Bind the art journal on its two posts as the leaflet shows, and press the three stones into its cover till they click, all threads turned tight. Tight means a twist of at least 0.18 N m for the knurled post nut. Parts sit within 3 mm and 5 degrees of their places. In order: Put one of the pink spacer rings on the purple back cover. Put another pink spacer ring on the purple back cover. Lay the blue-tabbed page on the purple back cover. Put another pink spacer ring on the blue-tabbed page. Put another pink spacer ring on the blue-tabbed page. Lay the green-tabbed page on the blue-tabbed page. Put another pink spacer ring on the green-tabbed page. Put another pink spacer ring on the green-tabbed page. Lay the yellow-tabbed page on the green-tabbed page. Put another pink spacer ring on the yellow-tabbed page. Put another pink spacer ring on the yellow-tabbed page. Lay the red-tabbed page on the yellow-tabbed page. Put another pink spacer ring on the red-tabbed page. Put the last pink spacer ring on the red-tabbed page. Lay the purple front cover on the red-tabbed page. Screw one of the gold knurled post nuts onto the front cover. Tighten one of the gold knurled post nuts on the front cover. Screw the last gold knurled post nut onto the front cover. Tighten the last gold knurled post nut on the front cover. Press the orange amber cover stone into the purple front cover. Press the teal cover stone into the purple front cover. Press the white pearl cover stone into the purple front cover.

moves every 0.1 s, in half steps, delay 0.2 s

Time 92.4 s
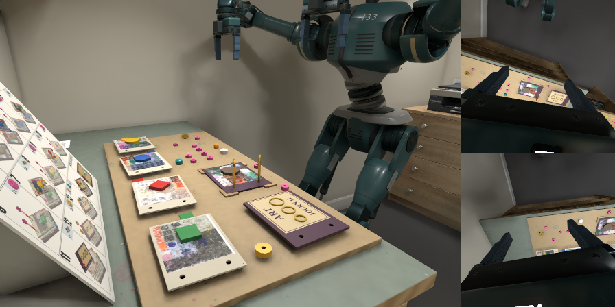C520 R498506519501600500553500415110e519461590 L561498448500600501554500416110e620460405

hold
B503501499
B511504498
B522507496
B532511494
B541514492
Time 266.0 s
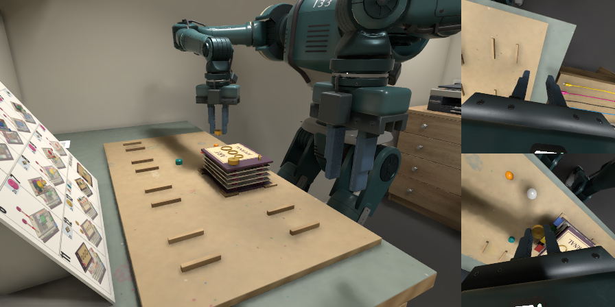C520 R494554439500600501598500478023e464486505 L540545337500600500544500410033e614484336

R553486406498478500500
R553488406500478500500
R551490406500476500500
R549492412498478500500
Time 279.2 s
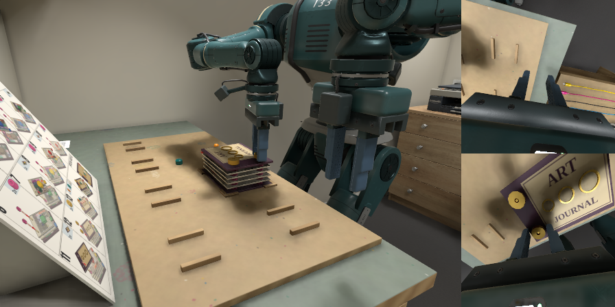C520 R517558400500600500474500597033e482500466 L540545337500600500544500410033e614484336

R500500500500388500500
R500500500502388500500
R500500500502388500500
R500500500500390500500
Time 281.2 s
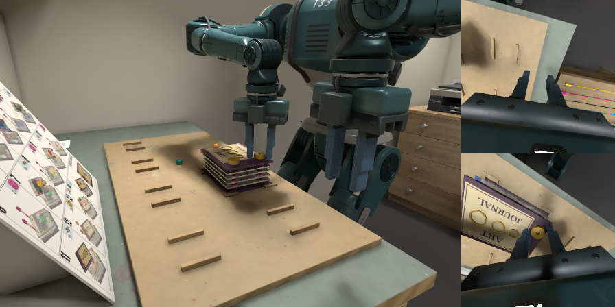C520 R517558400500600500596500473033e481490464 L540545337500600500544500410033e614484336

hold
R500500500500496500500
R500500500500500500481
hold
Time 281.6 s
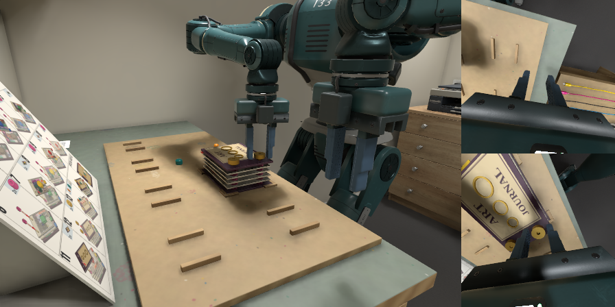C520 R517558400500600500599500512033e481489464 L540545337500600500544500410033e614484336

hold
hold
R500500500500508500500
R500500500500548500500
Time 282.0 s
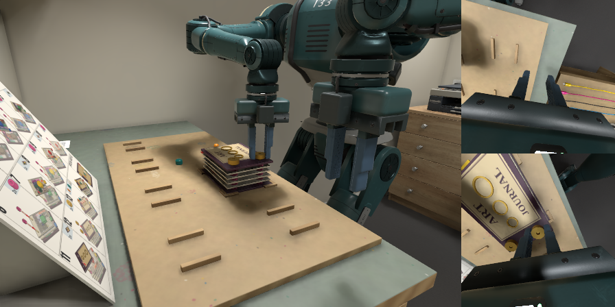C520 R517558400500600500599500512024e481489464 L540545337500600500544500410033e614484336

R500500500500588500500
R500500500500606500500e500512502
R500500500500612500500
R500500500500612500500
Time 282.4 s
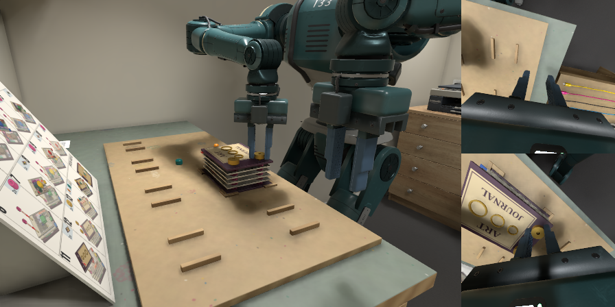C520 R517558400500600500595500469023e481490464 L540545337500600500544500410033e614484336

R500500500500612500500
R500500500500612500500
R500500500498610500500
R500500500498610502500
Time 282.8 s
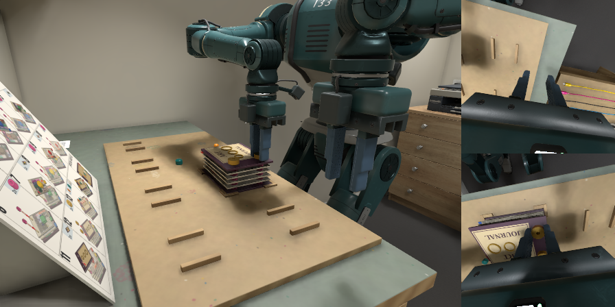C520 R517558400500600501540500408023e481492465 L540545337500600500544500410033e614484336

R500500500500612502500
R500500498500612500500
R500500498498610500500
R500500498498612500500
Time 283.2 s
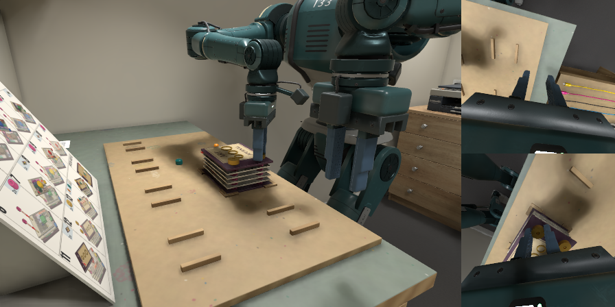C520 R517558400500600501459500409023e481493465 L540545337500600500544500410033e614484336

R500500498498612500500
R500500498500610502500
R500500498500610502500
R498500498498612502500
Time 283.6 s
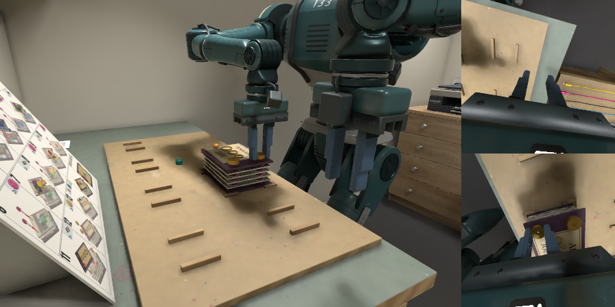C520 R517558400500600501405500469023e481495465 L540545337500600500544500410033e614484336

R498500500498612502500e499516504
R498500498498612502500
R498500498500612500500
R498500500500610500500
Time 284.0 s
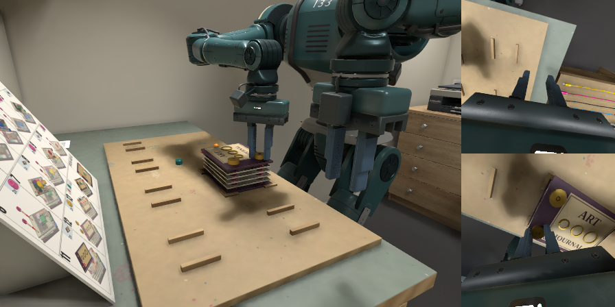C520 R517558400500600500414500551023e481497465 L540545337500600500544500410033e614484336

R498500500500610502500
R498500500500610502500
R498500500500612502500
R498500500500612502500
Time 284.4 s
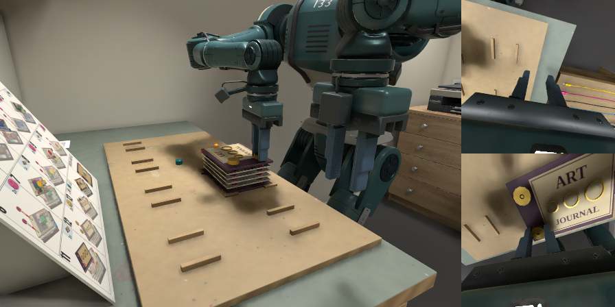C520 R517558400500600500479500598023e481500466 L540545337500600500544500410033e615484336

R498500500500604500500
R498500500500564500500
R498500500500524502500
hold
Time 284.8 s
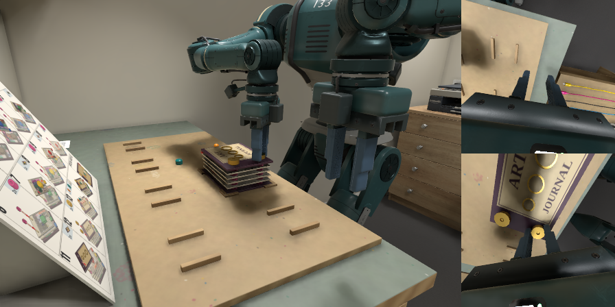C520 R517558400500600501553499585023e482503466 L540545337500600500544500410033e615484336

hold
R498500500500500500510
hold
hold
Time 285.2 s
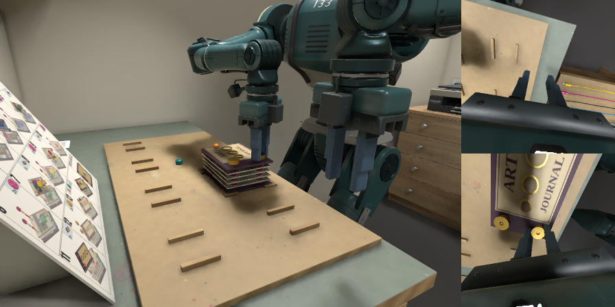C520 R517558400500600501557499582023e482503466 L540545337500600500544500410033e615484336

hold
R502500500500492500500
R502500500500452500500
R500500500500410500500
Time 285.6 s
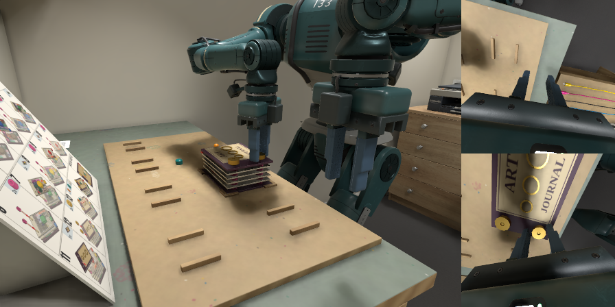C520 R517558400500600500557499582033e482503466 L540545337500600500544500410033e614484336

R500500500500394500500
R500500500500392500500
R500500500500388500500
R500500500500390500500
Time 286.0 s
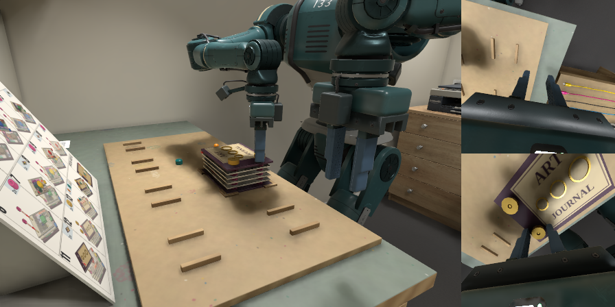C520 R517558400500600500496500600033e482501466 L540545337500600500544500410033e614484336

R500498500500390500500
R500500500500388500500
R500500500500388500500
R500500500500388500500
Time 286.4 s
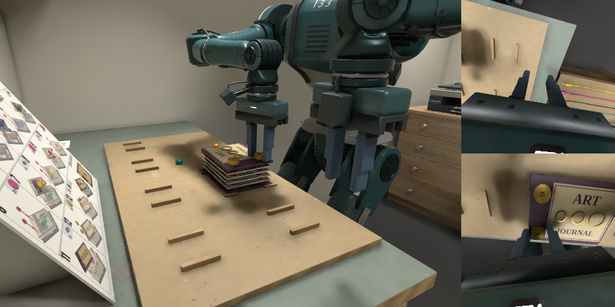C520 R517558400500600500423500564033e481498465 L540545337500600500544500410033e614484336

R500500500502388500500
R500500500502390500500
R500500500500388498500
R500500500500390498500
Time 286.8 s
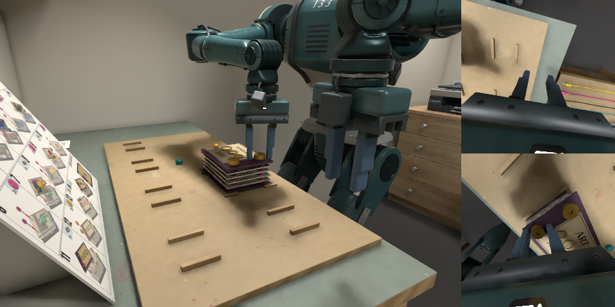C520 R517558400499600500401500485033e481495465 L540545337500600500544500410033e614484336

R500500500500390500500
R500500498500390500500
R500500500500388500500
R500500500500390500500
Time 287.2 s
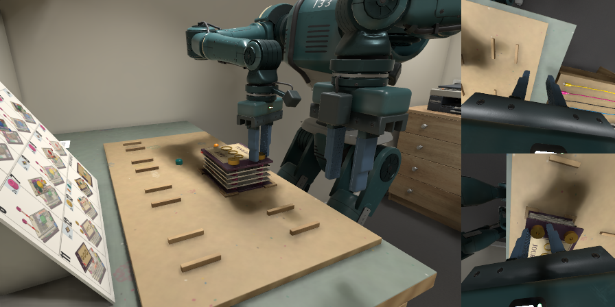C520 R517558400500600500445500417033e481493465 L540545337500600500544500410033e614484336

R500500500502388500500
R500500500502390500500
R500500500500390500500
R500500500500388500500
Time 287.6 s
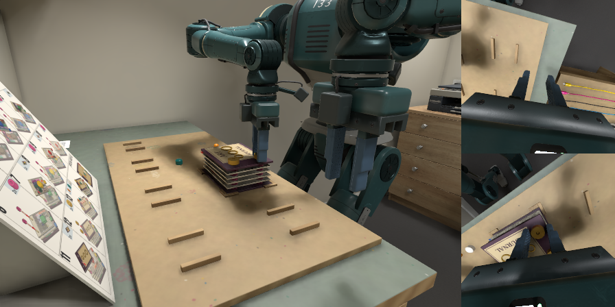C520 R517558400500600500525500403033e481492464 L540545337500600500544500410033e614484336

R500500500500390500500
R500500500502390500500
R500500500502388500500
R500500500500396500500
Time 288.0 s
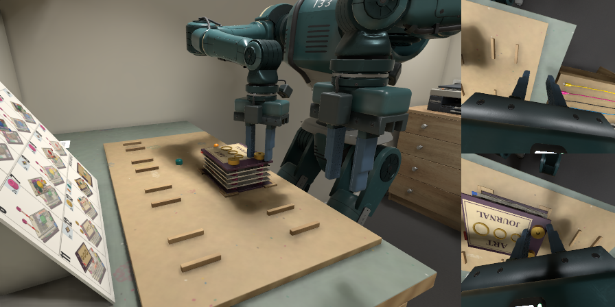C520 R517558400500600500589500454033e481490464 L540545337500600500544500410033e614484336

R500500500500436500500
R500500500500478500500
hold
R500500500500500500481
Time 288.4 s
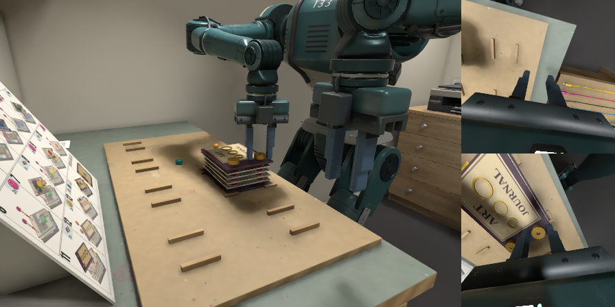C520 R517558400500600500599500512033e481490464 L540545337500600500544500410033e614484336

hold
hold
hold
R500500500500508500500
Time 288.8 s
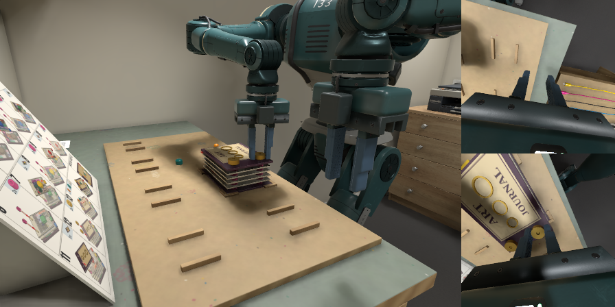C520 R517559400500600500599500512024e481490464 L540545337500600500544500410033e614484336

R500500500500546500500
R500500500500588500500
R500500500500608500500
R500500500500610500500
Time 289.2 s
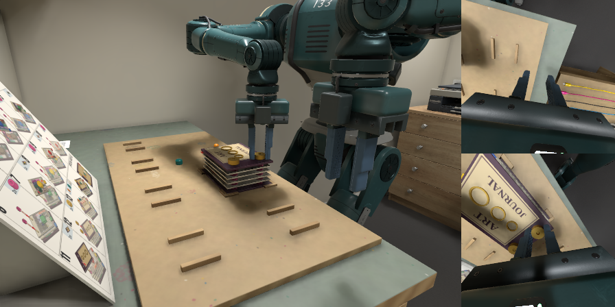C520 R517559400500600500599500488023e481490464 L540545337500600500544500410033e614484336

R500500500500612500500e500512502
R500500500498610500500
R500500500498610500500
R500500500500612500500
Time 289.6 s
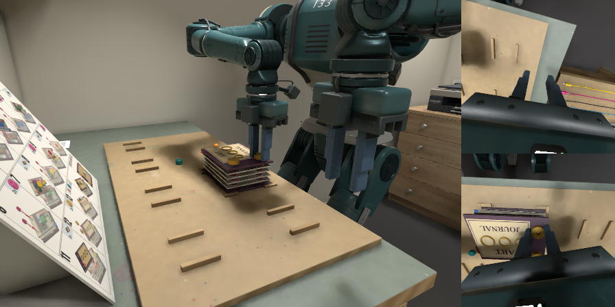C520 R517559400500600500558500419023e481491464 L540545337500600500544500410033e614484336

R500500500500612500500
R500500500498610500500
R500500500498610502500
R500500498500612502500
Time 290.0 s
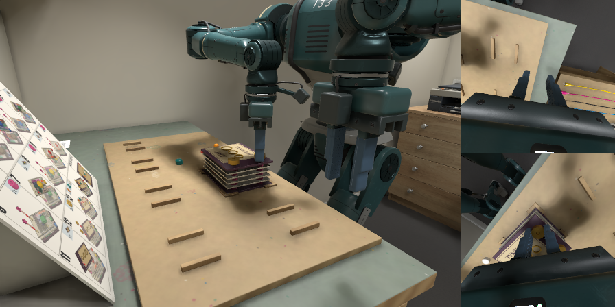C520 R517559400500600500479501402023e481493465 L540545337500600500544500410033e614484336

R500500498500610500500
R500500498498610500500
R500500498498612502500
R500500498498612502500
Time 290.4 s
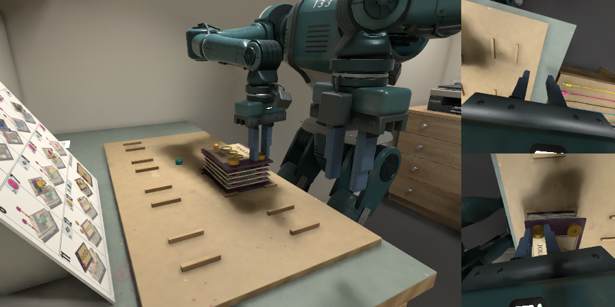C520 R517559400500600501413500450023e481494465 L540545337500600500544500410033e614484336

R498500498498610502500
R498500498500610500500e502516502
R498500498500610500500
R498500498500610502500
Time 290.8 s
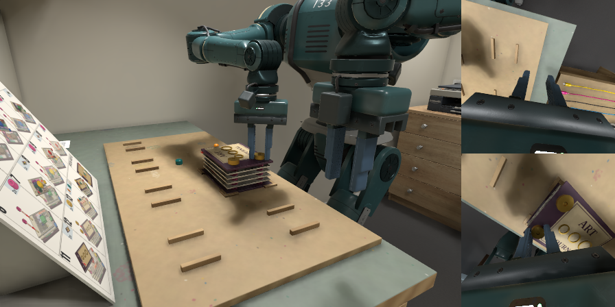C520 R517559400500600500405500531023e481496465 L540545337500600500544500410033e614484336

R498500500500610502500
R498500500498612502500
R498500500500612502500
R498500500500610500500
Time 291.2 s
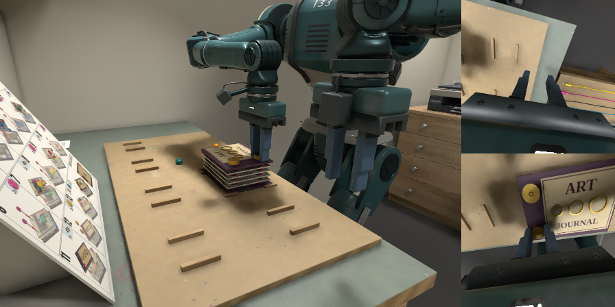C520 R517559400500600500460500591023e481499466 L540545337500600500544500410033e614484336

R498500500500612500500
R498500500500606500500
R498500500500564500500
R498500500500522500500
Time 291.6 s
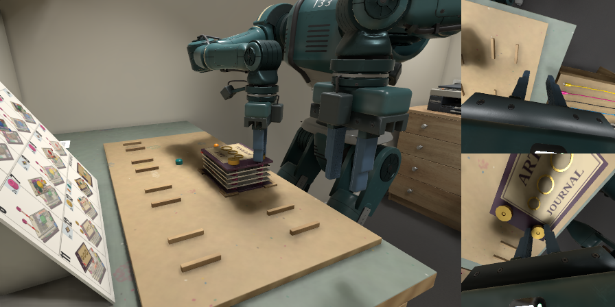C520 R517559400500600500540500591023e482502466 L540545337500600500544500410033e614484336

hold
hold
R498500500500500502510
hold
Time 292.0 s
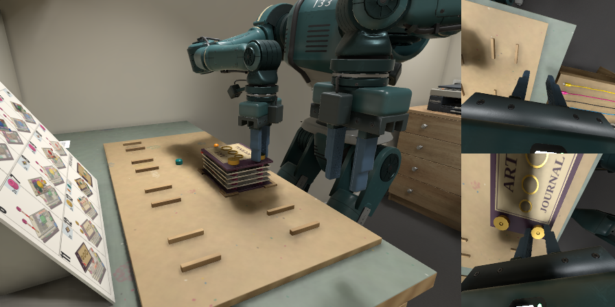C520 R517559400500600500557499582023e482503466 L540545337500600500544500410033e614484336

hold
hold
R502500500500492500500
R502500500500456500500
